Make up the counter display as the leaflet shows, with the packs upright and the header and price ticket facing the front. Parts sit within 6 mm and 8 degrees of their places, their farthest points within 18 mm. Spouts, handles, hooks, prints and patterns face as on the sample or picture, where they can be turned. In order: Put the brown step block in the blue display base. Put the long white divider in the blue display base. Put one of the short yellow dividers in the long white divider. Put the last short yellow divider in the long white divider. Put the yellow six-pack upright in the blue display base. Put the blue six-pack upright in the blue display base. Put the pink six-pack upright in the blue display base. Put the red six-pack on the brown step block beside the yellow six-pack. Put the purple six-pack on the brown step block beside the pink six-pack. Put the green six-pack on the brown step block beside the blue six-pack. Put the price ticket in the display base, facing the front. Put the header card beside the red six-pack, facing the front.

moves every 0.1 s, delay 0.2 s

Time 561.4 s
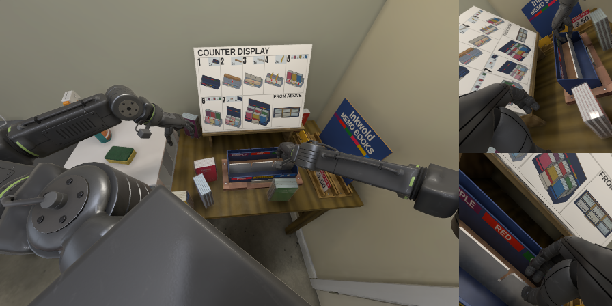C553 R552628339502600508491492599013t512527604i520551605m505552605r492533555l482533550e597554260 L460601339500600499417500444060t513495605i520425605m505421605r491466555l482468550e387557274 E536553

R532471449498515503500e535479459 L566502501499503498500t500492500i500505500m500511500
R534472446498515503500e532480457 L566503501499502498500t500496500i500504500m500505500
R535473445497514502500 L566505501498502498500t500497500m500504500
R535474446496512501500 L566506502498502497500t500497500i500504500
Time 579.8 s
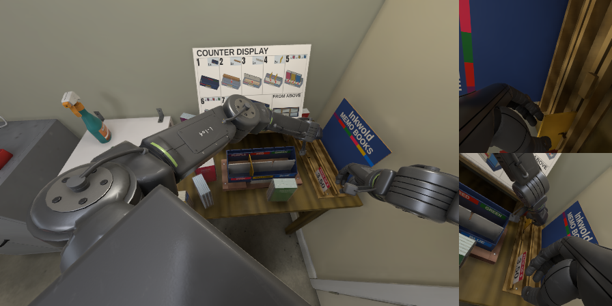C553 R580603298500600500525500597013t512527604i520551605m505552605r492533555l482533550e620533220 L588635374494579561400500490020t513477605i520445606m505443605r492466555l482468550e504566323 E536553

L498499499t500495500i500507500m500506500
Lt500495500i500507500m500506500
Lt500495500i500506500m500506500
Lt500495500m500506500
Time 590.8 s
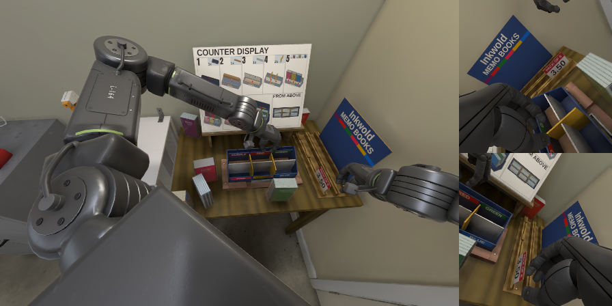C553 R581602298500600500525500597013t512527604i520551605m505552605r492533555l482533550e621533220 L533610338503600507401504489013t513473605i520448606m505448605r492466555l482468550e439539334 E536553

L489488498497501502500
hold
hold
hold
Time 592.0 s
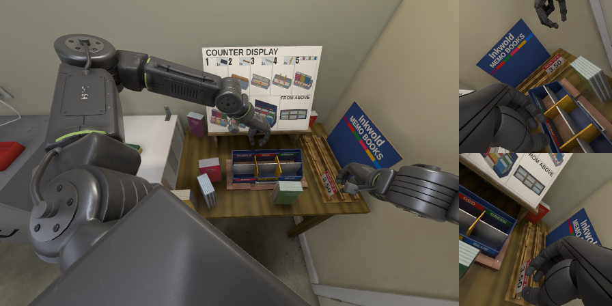C553 R580602298500600500525500597013t512527604i520551605m505552605r492533555l482533550e620533218 L523602337500600500400500491013t513473605i520448606m505448605r492466555l482468550e431537331 E536553

B506502564
B506502571
B507503575
B507503577
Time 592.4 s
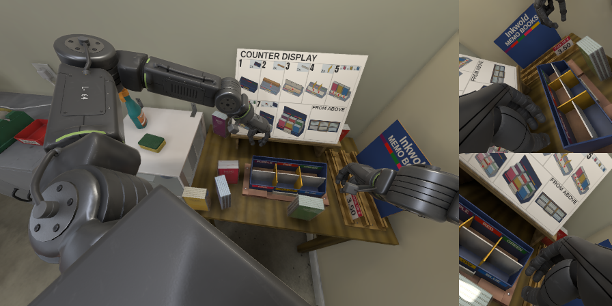C553 R581602298500600500525500597013t512527604i520551605m505552605r492533555l482533550e621533216 L523602337500600500400500491013t513473605i520448606m505448605r492466555l482468550e432537332 E536553

B507502578
B507502577
B507503574
B506503570
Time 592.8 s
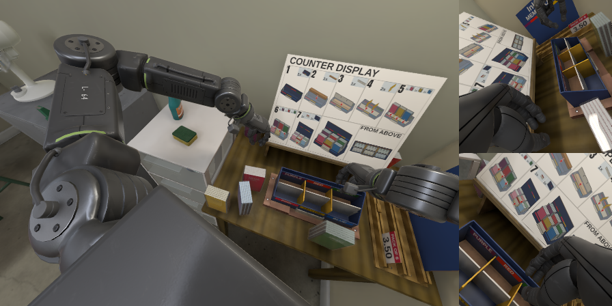C553 R581602298500600499525500597013t512527604i520551605m505552605r492533555l482533550e621533216 L523603337500600499400500491013t513473605i520448606m505448605r492466555l482468550e432537331 E536553

B505502564
B505501556
B504501546
B503501536
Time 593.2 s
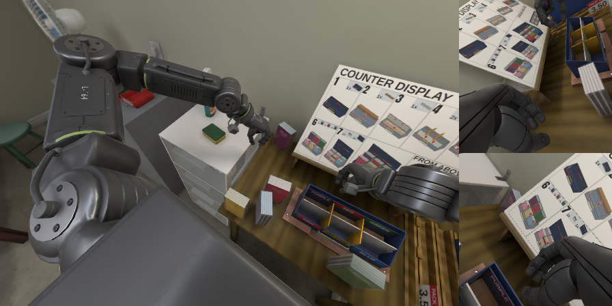C553 R581602298500600499525500597013t512527604i520551605m505552605r492533555l482533550e621533217 L524602337500600499400500491013t513473605i520448606m505448605r492466555l482468550e432537331 E536553

B502501526
B502501515
hold
hold
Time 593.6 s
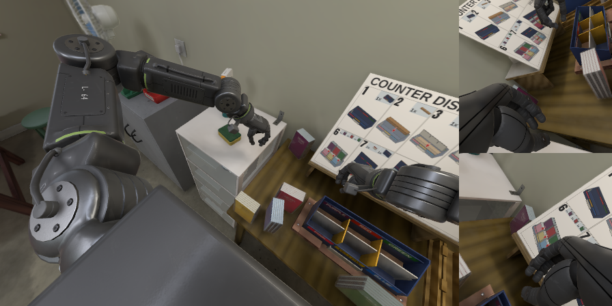C553 R581602298500600500525500597013t512527604i520551605m505552605r492533555l482533550e621533219 L523602337500600500400500491013t513473605i520448606m505448605r492466555l482468550e430537330 E536553

hold
hold
hold
hold
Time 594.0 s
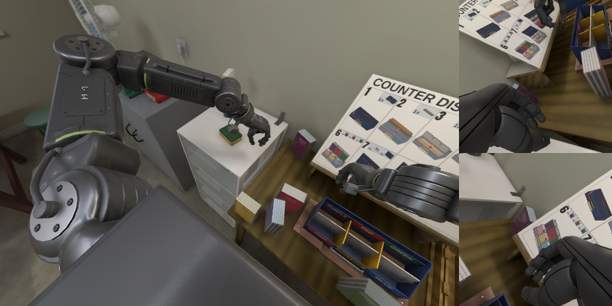C553 R581602298500600500525500597013t512527604i520551605m505552605r492533555l482533550e621533220 L523602337500600500400500491013t513473605i520448606m505448605r492466555l482468550e429537330 E536553

E493501
E472502
E440505
E407507
E381509
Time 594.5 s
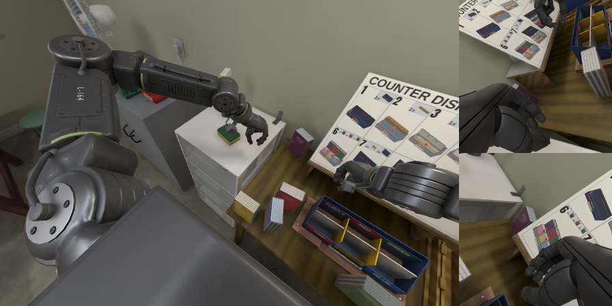C553 R578602301500600500522500598013t512527604i520551605m505552605r492533555l482533550e621533224 L520602338500600500401500488013t513473605i520448606m505448605r492466555l482468550e426537328 E534553

E369510
E373510
E392509
E425506
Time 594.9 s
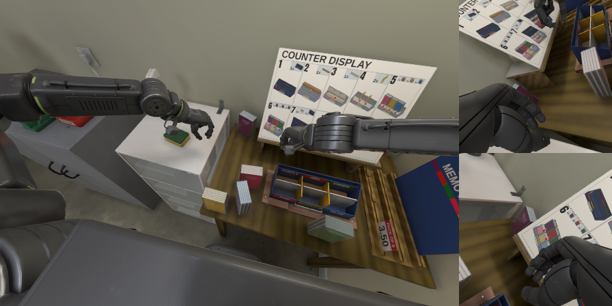C555 R539602327500600500477500597013t512527604i520551605m505552605r492533555l482533550e611532277 L470602335500600500416500446013t513473605i520448606m505448605r492466555l482468550e390537285 E508555

hold
hold
hold
hold
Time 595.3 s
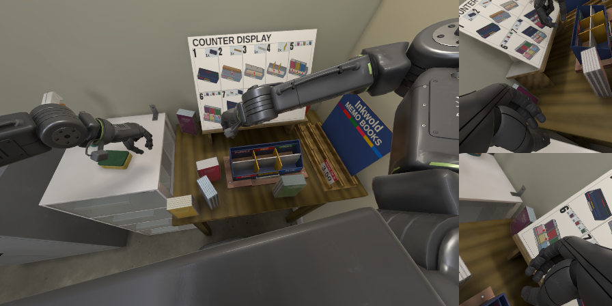C557 R499601334500600500442500582013t512527604i520551605m505552605r492533555l482533550e585532315 L432601316500600500442500418013t513473605i520448606m505448605r492466555l482468550e377536239 E486557

hold
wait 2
R496497493499502500500t500494500i499507500m500506500
R490495485499504499500t500488500i499512500m500512500
R482496474498507499500t500484500i500516500m500516500
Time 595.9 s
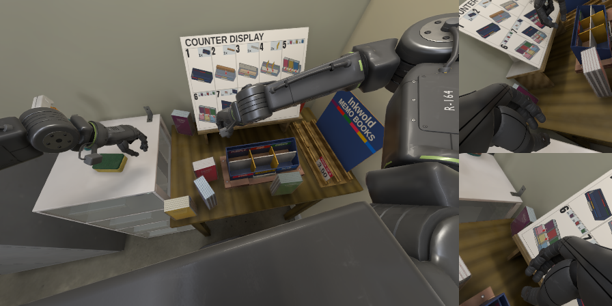C557 R497601334500600500441500581013t512527604i520551605m505552605r492533555l482533550e583532316 L431601315500600500444500417013t513473605i520448606m505448605r492466555l482468550e377536237 E485557

R476500465497509498500t500482500i500517500m500517500
R471505458496511498500t500483500i500517500m500516500e449496515
R468509455496512498500i500511500e435487512
R467512453496512498500e424476505
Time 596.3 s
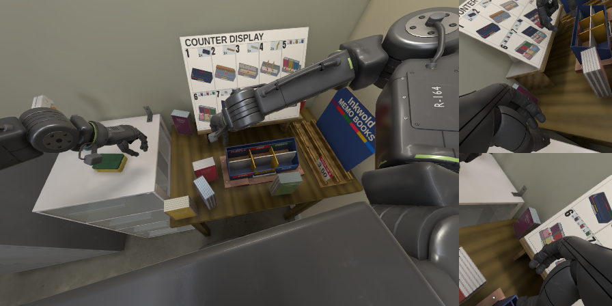C557 R492600327502600497447503585045t512511604i520568605m506569605r492533555l482533550e575531319 L431601315500600500444500417013t513473605i520448606m505448605r492466555l482468550e376536237 E485557

R467514453496512498500e420474498
R468515453495511498500e423483493
R469515454495511498500e427489488
R469515454495510499500e435504488
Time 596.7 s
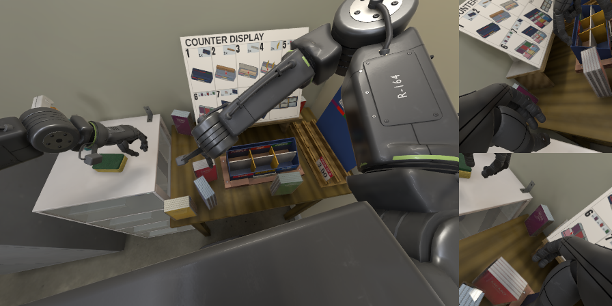C557 R481604311503600492459508591067t512499604i520579605m506579605r492533555l482533550e551524321 L431601315500600499444500417013t513473605i520448606m505448605r492466555l482468550e377536237 E485557

R469515455496510499500e442517489
R470515456496509500500e451532492
R472514459497507500500
R478513466498505500500
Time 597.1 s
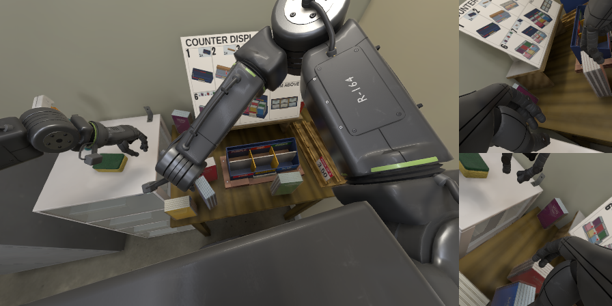C557 R470609295505599486472514595067t512499604i520579605m506579605r492533555l482533550e527524317 L431601315500600500444500417013t513473605i520448606m505448605r492466555l482468550e377536237 E485557

R484511474e471514488
R492507485e484506492
R497503493
hold
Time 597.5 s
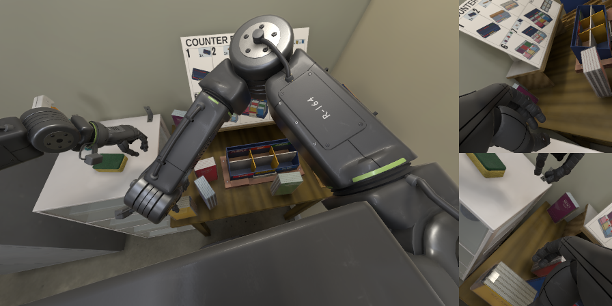C557 R462614282504599484479517596067t512499604i520579605m506579605r492533555l482533550e514533313 L431601315500600500444500417013t513473605i520448606m505448605r492466555l482468550e377536237 E485557

R501499499
hold
hold
hold
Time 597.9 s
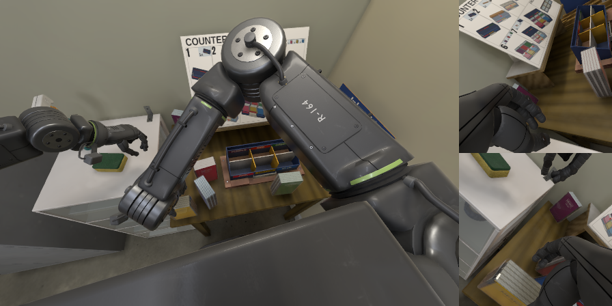C557 R461615281504599483479517596067t512499604i520579605m506579605r492533555l482533550e512533312 L431601315500600500444500417013t513473605i520448606m505448605r492466555l482468550e377536237 E485557

hold
R502500500
hold
hold
R502499499
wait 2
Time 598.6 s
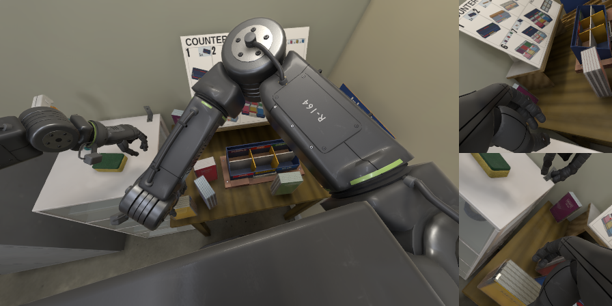C557 R461615281504599483479517596067t512499604i520579605m506579605r492533555l482533550e512533312 L431601315500600500444500417013t513473605i520448606m505448605r492466555l482468550e377536237 E485557

hold
R501508500t500507500i500495500m500495500
R501517499t500512500i500489500m500489500e499516503
R501524499t500513500i500488500m500488500e499523504
R502524499t500512500i500489500m500488500
R502517499t500511500i500489500m500489500
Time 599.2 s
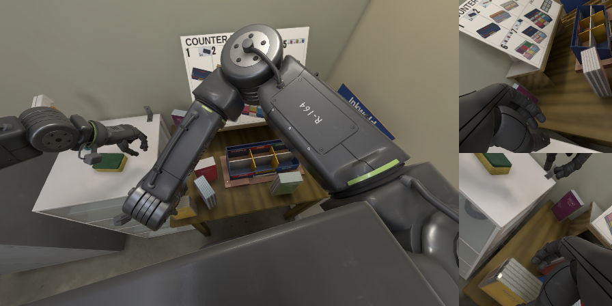C557 R461618281504598483479517596051t512507604i520571605m506571605r492533555l482533550e512535312 L431601315500600500444500417013t513473605i520448606m505448605r492466555l482468550e377536237 E485557

Rt501503500i500498500m500498500
Rt501508499i499498500m500498499r500501498l500500498
R501501499t501514497i499497499m500497498r500500497
Rm500496498l501500498
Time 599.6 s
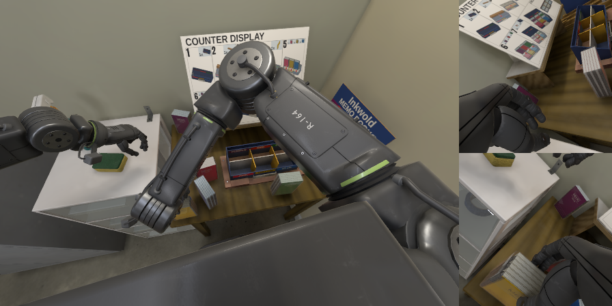C557 R461624281504599483479517596037t512514605i520563606m506563606r492533555l482533550e511541313 L431601315500600500444500417013t513473605i520448606m505448605r492466555l482468550e377536237 E485557

Rt501515497i500492498m499492498r500500498l501500498
Rr500500498
Rr500500498l500500498
R501495499r500500498l500500498
R501485499499500500500e503489501
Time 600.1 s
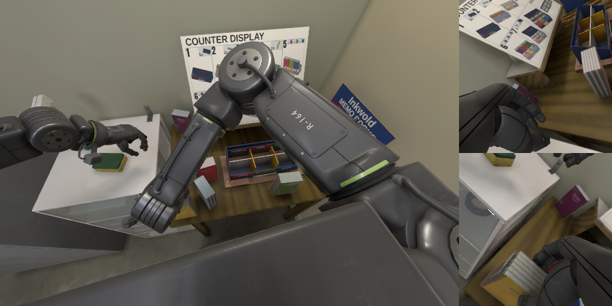C557 R461624281504599483479517596034t512516604i520563605m505563605r492533551l483533546e511541313 L431601315500600500444500417013t513473605i520448606m505448605r492466555l482468550e377536237 E485557

R501471500498499501500r500501498l500501498e509477502
R501456501497499502500e517468505
R503444504495498504500
R505436508493496505500e540458509
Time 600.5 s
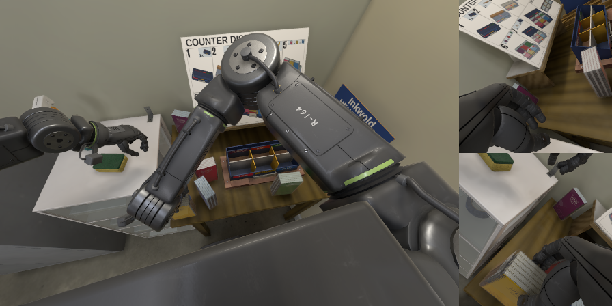C557 R461618281504598482478519596034t512516604i520563605m505563605r492534549l482534544e512538313 L431601315500600500444500417013t513473605i520448606m505448605r492466555l482468550e377536237 E485557

R512435515490495507500r499501499l500501499e553447505
R520438521488494507500e566449504
R531446527487493508500e581468506
R542457532487493508500e591490507
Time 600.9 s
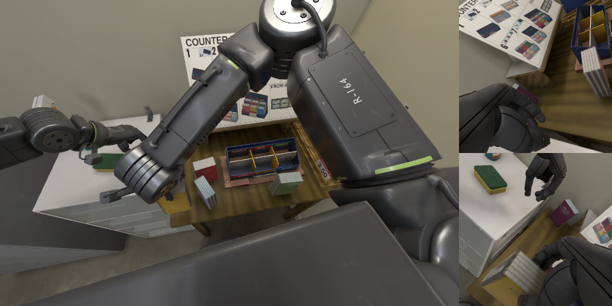C557 R463597284499596473473526593034t512516604i520563605m505563605r492535548l482535543e524524316 L431601315500600500444500417013t513473605i520448606m505448605r492466555l482468550e377536237 E485557

R551469535489494507500t500515497r500501499
R557479536491496506500
R560487534494498504500
R561493532
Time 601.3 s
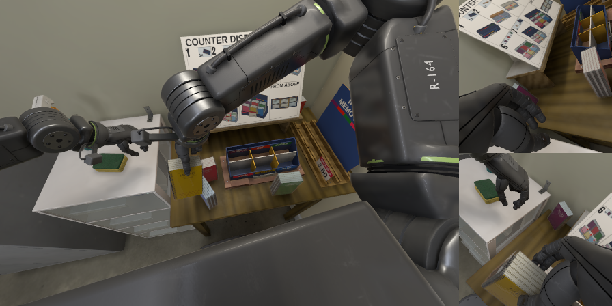C557 R476583295493591459463536586034t512516604i520563605m505563605r491536547l482535543e554516318 L431601315500600500444500417013t513473605i520448606m505448605r492466555l482468550e377536237 E485557

R562498531500502500500e571516476
R563501530504504498500
R563504529507506496500
R563507527509507495500
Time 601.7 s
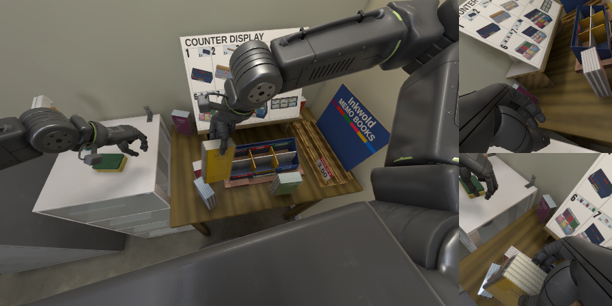C557 R496580307490589456462537585034t511516604i520563605m505563605r491536547l482535543e582522314 L431601315500600500444500417013t513473605i520448606m505448605r492466555l482468550e377536237 E485557

R563512527510508495500
R562516526511508494500
R560522524510507495500
R555529521508506496500
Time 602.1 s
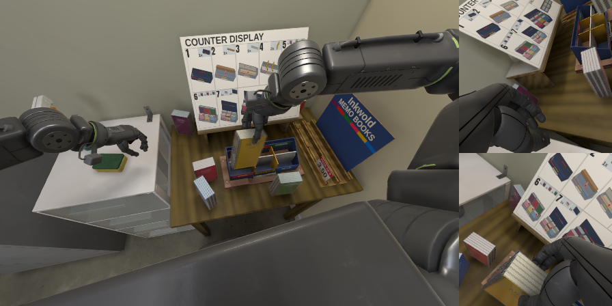C557 R518583317490594467471529591034t511516604i520563605m505563605r491536547l482535543e602529303 L430601315500600500444500417013t513473605i520448606m505448605r492466555l482468550e376536237 E485557

R544534516505505497500
R529534510503503498500
R515527505
R506516501t502515497m500492498
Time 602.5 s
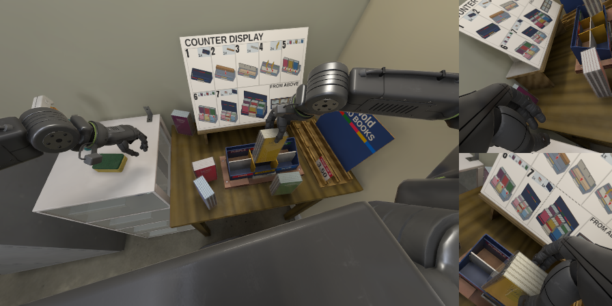C557 R535593325492597476478522595034t511516604i520563605m505563605r491536547l482535543e615540290 L430601315500600500444500417013t513473605i520448606m505448605r492466555l482468550e376536237 E485557

hold
hold
hold
hold
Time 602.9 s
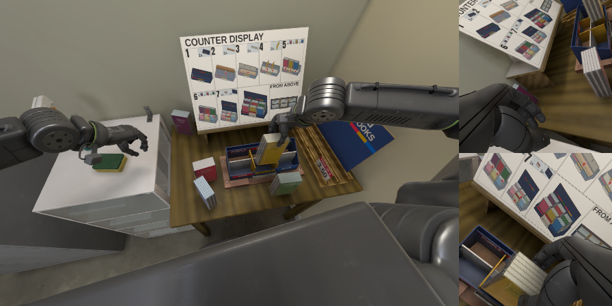C557 R537599326492597477478521595034t512516604i520563605m505563605r491536547l482535543e617543288 L430601315500600500444500417013t513473605i520448606m505448605r492466555l482468550e376536237 E485557

hold
hold
hold
R499499499
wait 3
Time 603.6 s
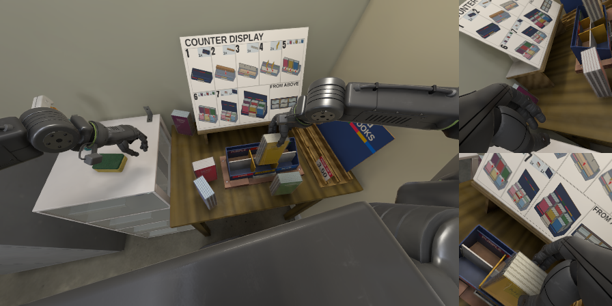C557 R537599326492597477479521595034t512516604i520563605m505563605r491536547l482535543e617543288 L430601315500600500444500417013t513473605i520448606m505448605r492466555l482468550e376536237 E485557

R500501499500502501500
R501503499500503502500
R501505499
R501505499
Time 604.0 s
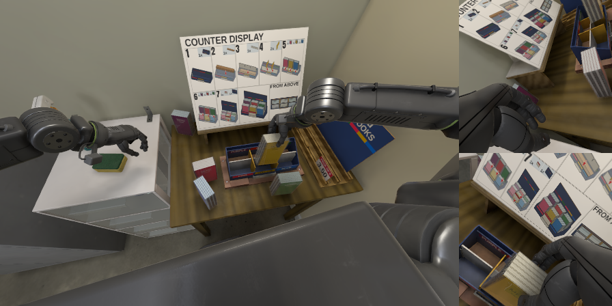C557 R537599326492597477479521596034t512516604i520563605m505563605r491536547l482535543e617543288 L430601315500600500444500417013t513473605i520448606m505448605r492466555l482468550e376536237 E485557

R500506499
R500506500
R501504500
R503502500
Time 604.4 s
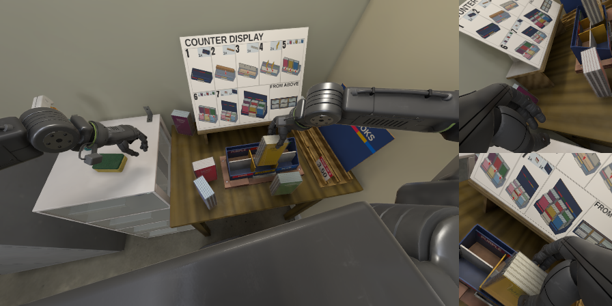C557 R537602326490597477481521596034t512516604i520563605m505563605r491536547l482535543e617544288 L430601315500600500444500417013t513473605i520448606m505448605r492466555l482468550e376536237 E485557

R505500500
R504500499
R500502498502500497500
R494504497503500494500
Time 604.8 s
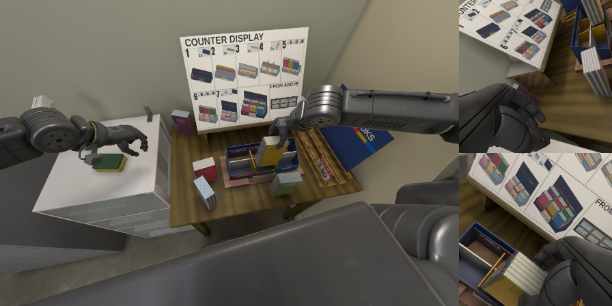C557 R538603327490597477481521596034t512516604i520563605m505563605r491536547l482535543e617544287 L430601315500600500444500417013t513473605i520448606m505448605r492466555l482468550e376536237 E485557

R492505496505499493500
R492505495505499494500
R493505494505500495500
R493504494505500496500
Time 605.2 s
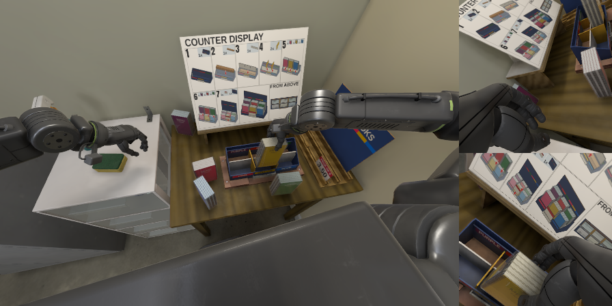C557 R537604326496598481481518597034t512516604i520563605m505563605r491536547l482535543e616544290 L430601315500600500444500417013t513473605i520448606m505448605r492466555l482468550e376536237 E485557

R495503495
hold
hold
hold
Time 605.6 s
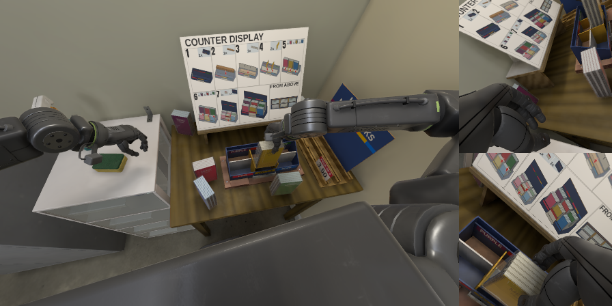C557 R535606325500599486482514597034t512516604i520563605m505563605r491536547l482535543e613543294 L430601315500600500444500417013t513473605i520448606m505448605r492466555l482468550e376536237 E485557

hold
R500502500
R500506500
R500510500e496501504
R500513499e498500504
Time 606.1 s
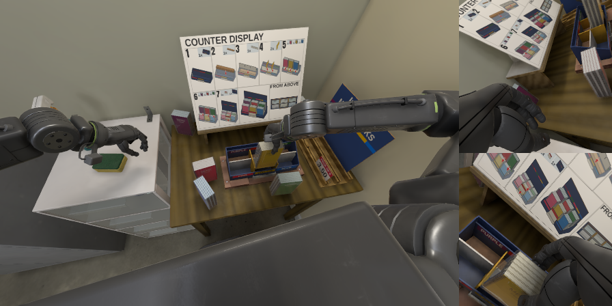C557 R535607325500599486482514597034t512516604i520563605m505563605r491536547l482535543e612544295 L430601315500600500444500417013t513473605i520448606m505448605r492466555l482468550e376536237 E485557

R500516499
R501520499
R501523499
R500523499
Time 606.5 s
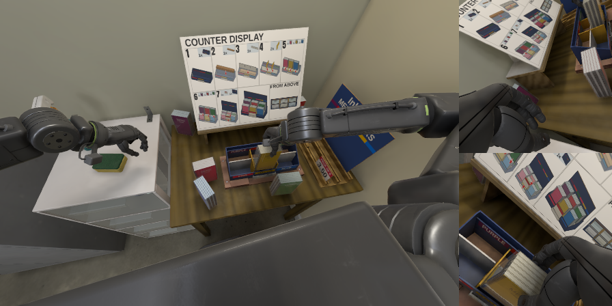C557 R535612325500599486482514597034t512516604i520563605m505563605r491536547l482535543e611544296 L430601315500600500444500417013t513473605i520448606m505448605r492466555l482468550e376536237 E485557

R500519499
R500513499
R500507498
hold
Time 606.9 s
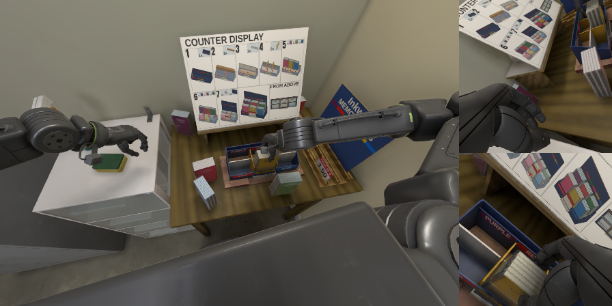C557 R535620325500599485482514597034t512516604i520563605m505563605r491536547l482535543e610547298 L430601315500600500444500417013t513473605i520448606m505448605r492466555l482468550e376536237 E485557

hold
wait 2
R500501499t501508499i499496500m500496500
R500502499t500499500i500500501m500499500
R501501499i500501500m500501500
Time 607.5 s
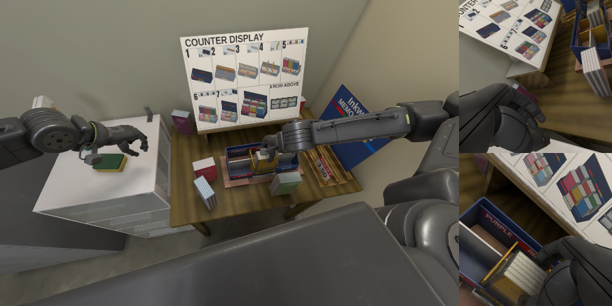C557 R535621325500599486482514597034t512516604i520563605m505563605r491536547l482535543e610548298 L430601315500600500444500417013t513473605i520448606m505448605r492466555l482468550e376536237 E485557

R501499499t500499500i500502500m500502500
Rt500498500i500502499m500502500
Rt500497500i500503500m500503500
Rt500495500i500504500m500504500r500500502l500500502
Rr500499503l500499502
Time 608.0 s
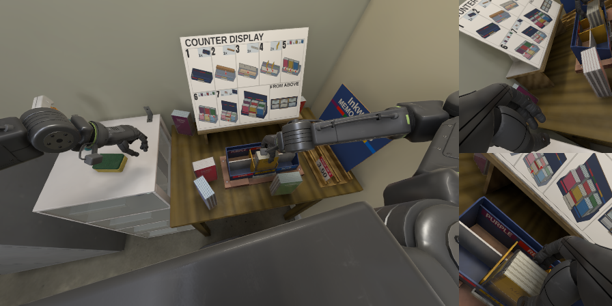C557 R535621325500599486482514597038t512514604i520565605m505565605r491536547l482535543e610548298 L430601315500600500444500417013t513473605i520448606m505448605r492466555l482468550e376536237 E485557

Rm500502500r500498506l501498505
Rt501499500i500501500l500499503
R500494499t501496500i500505500m500505500r500500503
R500484498t501490500i500510500m500510500r500500502l500500501
